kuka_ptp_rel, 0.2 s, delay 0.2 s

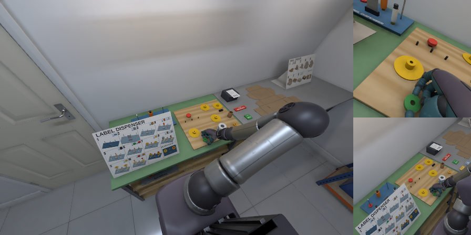R joints 85 50 30 116 49 24 -109, 352 -233 14, -1 28 -96, 100 5 0, 16, tips 17 25 106, 18 67 108, 7 44 70, -10 40 62, -21 39 56. Torso joints 700. Base. Camera 14 122 764, 62 -25 -75, -37 -93 0

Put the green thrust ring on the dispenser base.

PTP_REL {A1 -8.09, A2 -1.84, A3 -1.25, A4 -2.68, A5 -0.55, A6 1.82, A7 4.95}
GRIP(1.1)
SET_middle({middle_x 0.0, middle_y 0.1, middle_z -1.9})
SET_little({little_x -0.2, little_y 0.0, little_z -1.2})
